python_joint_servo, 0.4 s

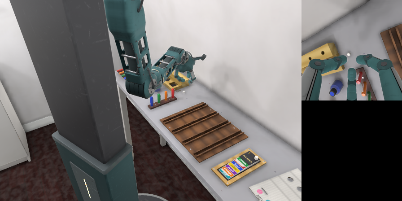R joints -7 2 93 5 -36 172, 534 64 108, 34 4 -94, -92 -20 -34, 23, tips 0 -20 152, 17 10 152, -17 10 152. Torso joints 821. Base. Camera -400 -478 752, 62 53 -58, 62 -79 -5
arm.servo_j([-0.129, 0.043, 1.625, 0.082, -0.623, 3.009])
arm.gripper.move(0.023)
arm.move_thumb(0.000, -0.020, 0.152)
arm.move_index(0.017, 0.010, 0.152)
arm.move_middle(-0.017, 0.010, 0.152)
torso.move(0.821)
base.move(0.000, 0.000, 0.000)

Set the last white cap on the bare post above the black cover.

arm.servo_j([-0.126, 0.041, 1.626, 0.087, -0.623, 3.005])
arm.move_index(0.016, 0.010, 0.153)
arm.move_middle(-0.017, 0.010, 0.153)
base.move(0.002, 0.000, 0.099)
